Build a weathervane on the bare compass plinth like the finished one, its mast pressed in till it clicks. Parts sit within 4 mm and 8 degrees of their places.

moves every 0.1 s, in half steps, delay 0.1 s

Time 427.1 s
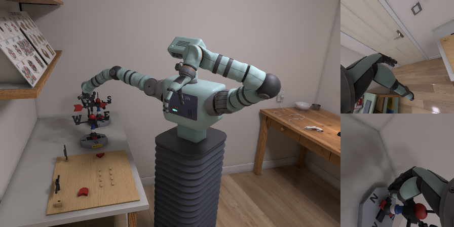C520 R343663714514598516435497576014t515525604i518551606m504552605e413587663 L501577477500600500562500578081t513510603i518411604m503410605e586557481

Rt500498500i500502500m500503500
Rt499495500i500507499m500506500
Rt499494500i500508499m500507500
Rt499496500
Rt499498500
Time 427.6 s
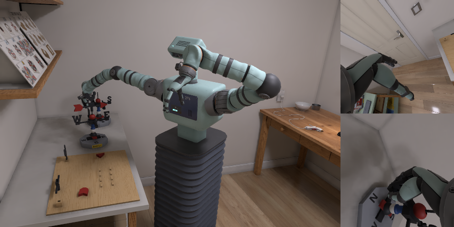C520 R343663715514598516435497576027t514519604i518559605m504559605e413587663 L501577477500600500562500578081t513510603i518411604m503410605e586557481

R504494500
R504476500
R502456501
R503438499
R504426497
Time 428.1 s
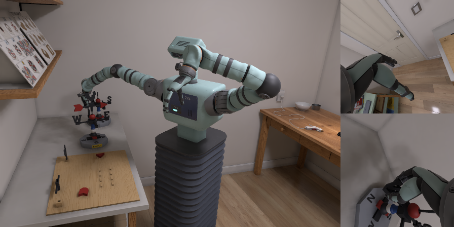C520 R343657715514598516435497576029t513519604i518560605m504560605e414584664 L501577477500600500562500578081t513510603i518411604m503410605e586557481

R505416489
R507414477
R510424449
R511436420
R514450406e530460506
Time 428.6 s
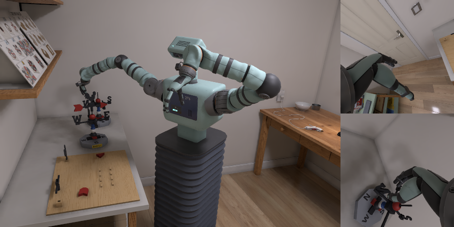C520 R344637706514598516435496576029t513519604i518560605m504560605e421570665 L501577477500600500562500578081t513510603i518411604m503410605e586557481

R516464398
R515472395
R515478395
R516482394
R516484394
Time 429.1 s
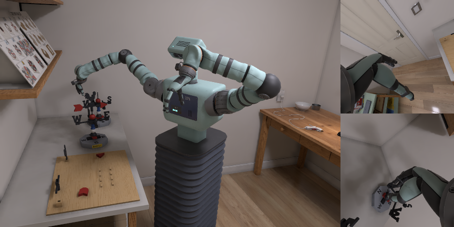C520 R347628678514598517435496576029t513519604i518560605m504560605e427561666 L501577477500600500562500578081t513510603i518411604m503410605e585557481

R517486392498498499500
R517490390498492499500
R517492392498488499500
R518492393498486499500
R520494394498482499500
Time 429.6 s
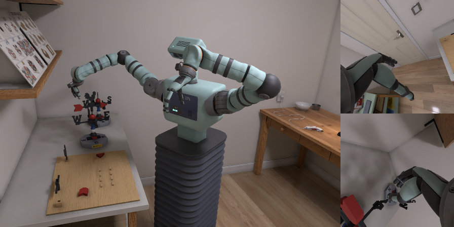C520 R351625645512598518429496571029t513519604i518560605m504560605e422564663 L501577477500600500562500578081t513510603i518411604m503410605e585557481

R520494394498480499500
R520496394498480499500
R520498394498478499500
R520500394497478501500
R522504395497476501500e460552464
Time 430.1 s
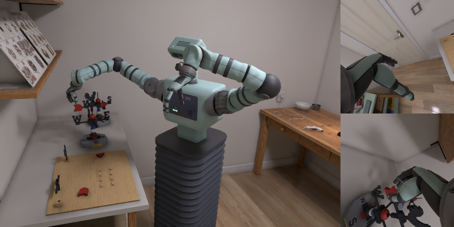C520 R356625616508598519416497555029t513519604i518560605m504560605e412576658 L501577477500600500562500578081t513510603i518411604m503410605e585557481

R521506396496474500500
R519508395495474502500
R518514397495474502500
R519516395496472500500
R518520397493472501500
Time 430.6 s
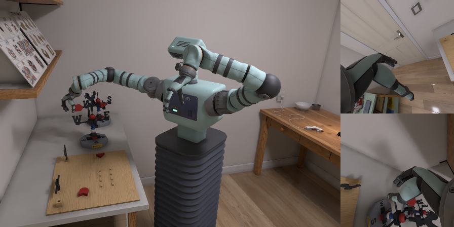C520 R360629587503598517405498532029t513519604i518560605m504560605e403589643 L501577477500600500562500578081t513510603i518411604m503410605e585557481

R517524399493472501500
R517526401493472501500
R515528400491472500500
R514532402491472500500
R513536403491472500500
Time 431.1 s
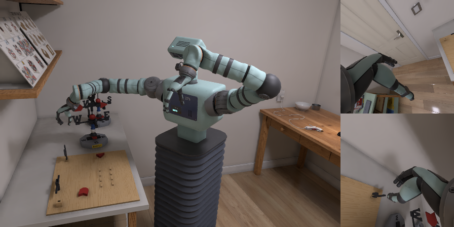C520 R363637558500599511400499506029t513519604i518560605m504560605e399602626 L501577477500600500562500578081t513510603i518411604m503410605e586557481

R512540405491472500500
R509544406491474500500
R508550410491474500500
R508556414491476500500
R508562419492478498500
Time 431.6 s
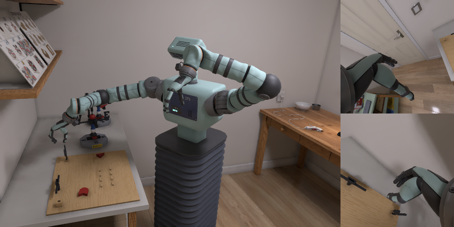C520 R365649534499600505401500484029t513519604i518560605m504560605e400612612 L501577477500600500562500578081t513510603i518411604m503410605e586557482

R507568425492480498500
R505576433496486500500
R504582444497492501500
R502578461
R500570478
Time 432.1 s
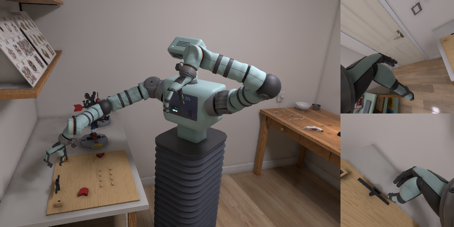C520 R366670515500600501404500471029t513519604i518560605m504560605e406622596 L501577477500600500562500578081t513510603i518411604m503410605e586557482

R500556491
R500540500
R498520504497500501500
R500506504
hold
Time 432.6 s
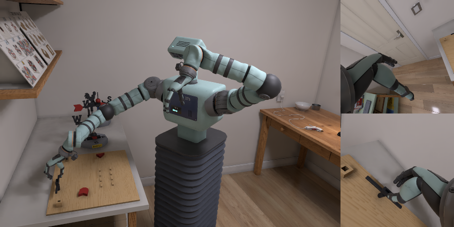C520 R366681512500600500404500471029t513519604i518560605m504560605e410627590 L501577477500600500562500578081t513510603i518411604m503410605e586557482

hold
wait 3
R500496504
hold
hold
hold
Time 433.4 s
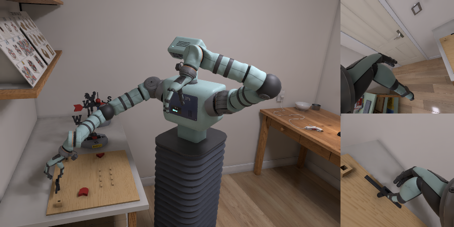C520 R366681513499600500404500471029t513519604i518560605m504560605e410628591 L501577477500600500562500578081t513510603i518411604m503410605e586557482

R504506500m500501500
R507516499
R507522499
R504522500
R504518502
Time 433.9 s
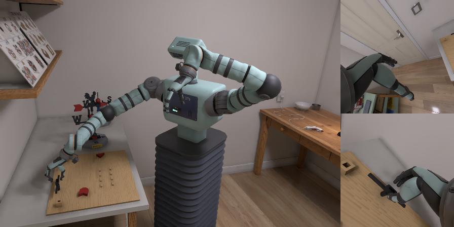C520 R367686512500600500404500471030t513518604i518560605m504561605e412630590 L501577477500600500562500578081t513510603i518411604m503410605e586557482

R501516503
R502508501
hold
hold
Rt500503500i499498500m500498500
Rt500505500i499496500m500495500
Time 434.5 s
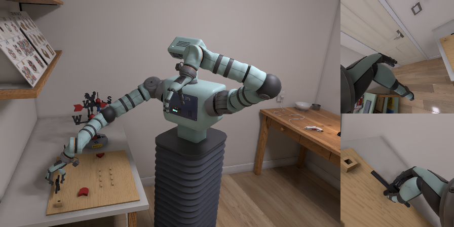C520 R367689512499600500404500471029t513519604i518560605m504561605e413631589 L501577477500600500562500578081t513510603i518411604m503410605e586557482

hold
Rt500504500i500496500m500495500
Rt500504500i500496500m500495500
Ri500496500m500495500
Rt499503500i500496500m500495500
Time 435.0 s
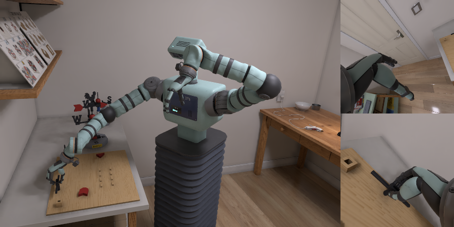C520 R367689512499600500404500471017t513525604i517555605m504554605e413631589 L501577477500600500562500578081t513510603i518411604m503410605e586557482

Rt499504500i500496500m500495500
Ri500496500m500495500
Rt500499500i500495500m499500500
Rt500506498i500497499m500498499
Rt502518493i500491496m500494497
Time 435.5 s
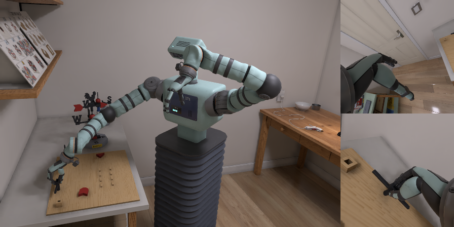C520 R367689512499600500404499471012t513525605i517549606m503550606e413630589 L501577477500600500562500578081t513510603i518411604m503410605e586557482

Rt503529487i499485492m500490495
Rt504531485i499482491m500489494
R501494503
R501480503
R501462503
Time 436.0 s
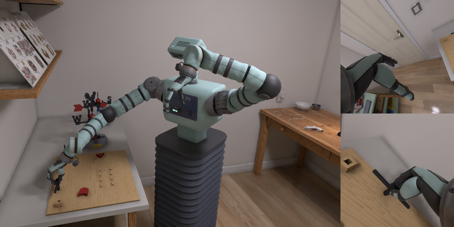C520 R367688512499600500404500471008t513529604i518549605m502549605e413630589 L501577477500600500562500578081t513510603i518411604m503410605e586557482

R501452503
R503444504
R502430505e482470509
R499414511
R498402521
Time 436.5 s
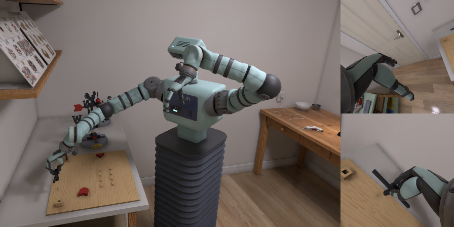C520 R367671513499600500404499471008t513529604i519549605m502549605e408624593 L501577477500600500562500578081t513510603i518411604m503410605e586557482

R497396532
R494400546501500498500
R491406558
R488416568502498496500
R487424579503496495500
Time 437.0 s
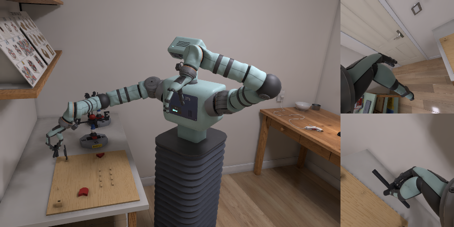C520 R365647524500600500404500471008t513529604i519549605m502549605e402616603 L501577477500600500562500578081t513510603i518411604m503410605e586557482

R485434587505494494500
R483440590506492492500
R483448595506490492500
R483454599505490494500
R482458603504488493500
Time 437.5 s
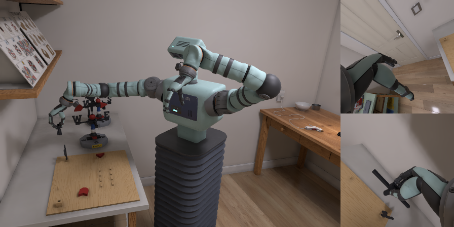C520 R361631548505600504407506464008t513529604i519549605m502549605e399606623 L501577477500600500562500578081t513510603i518411604m503410605e586557482

R482462603503486495500
R482466603502486496500
R482468603501486498500
R481468605500486500500
R483468605499486502500e553410581
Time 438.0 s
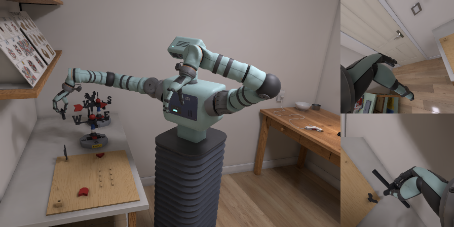C520 R355621579507600506413509451008t513529604i519549605m502549605e407590653 L501577477500600500562500578081t513510603i518411604m503410605e586557481

R487474592498486504500e573348555
R492478579498486504500t503529486i498481491m502488494e579332513
R486474585496490504500
R483474597493490505500
R482478607493490505500m500489495
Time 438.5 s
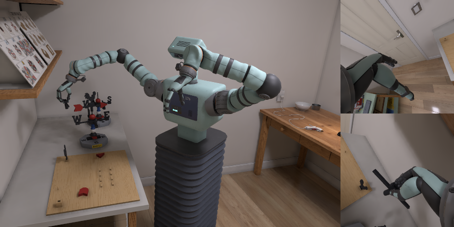C520 R351615604503600503420504440008t513529604i516549604m505549605e425558661 L501578477500600500562500578081t513510603i518411604m503410605e585557481

R482486612496490504500
R485492614498492504500e524510537
R489496611e517522538
R491500603e512528533
R492504599e508532529
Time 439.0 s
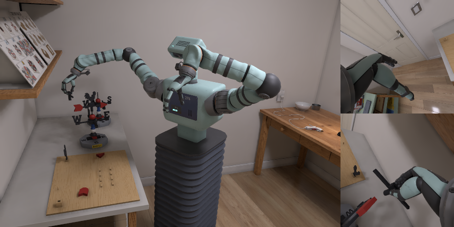C520 R346613631499600499423499436008t513529604i516549604m504549605e432559669 L501577478500600500562500578081t513510603i518411604m503410605e586556481

R495504585e508530524
R497504563e503524517
R501502538e502516510
R503498517
hold
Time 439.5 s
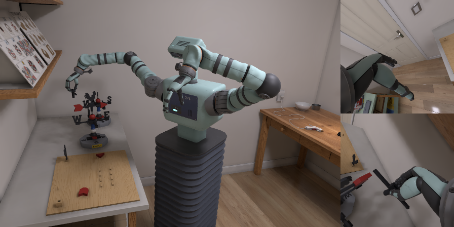C520 R345615649500600500423500436008t513529604i516549604m504549605e433566675 L501577477500600500562500578081t513510603i518411604m503410605e585557481

hold
hold
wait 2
R504496500
R505496498
hold
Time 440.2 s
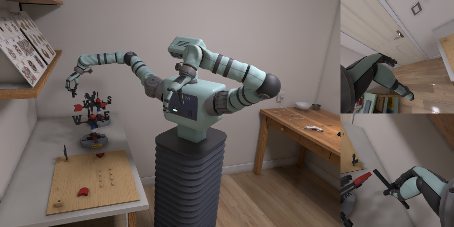C520 R345615649500600500423500436008t513529604i516549604m504549605e433566675 L501577477500600500562500578081t513510603i518411604m503410605e585557481

Rt502529486i501482492
hold
hold
B494498500
B482494500
